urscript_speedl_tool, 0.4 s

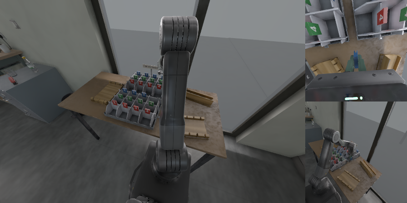R 131 538 639, 0 100 0, 37 0 93, 10. Base. Head 19 46. Camera 691, 0 72 69, 100 0 0

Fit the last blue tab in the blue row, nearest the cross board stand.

speedl(in_tool([0.193, -0.106, 0.005, 0.00, 0.00, -0.11]), a=5)
rq_move(254)
set_base([0.000, 0.000, 0.000])
set_head([0.00, 0.00])
